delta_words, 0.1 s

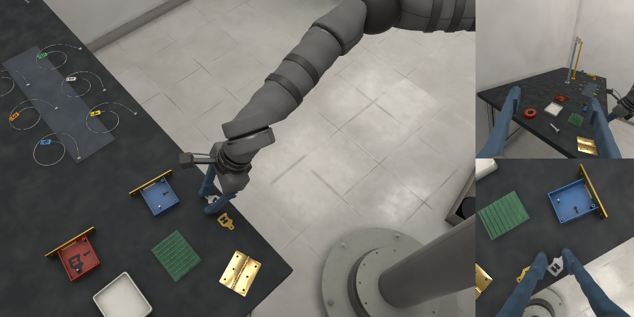R -62 781 328, -33 93 -12, -34 0 94, 28. L 71 525 -46, -93 7 36, 36 1 93, 124. Camera 799, 0 87 49, 100 0 0

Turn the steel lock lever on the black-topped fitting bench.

R down 2 near 1 ccw 13 L right 0
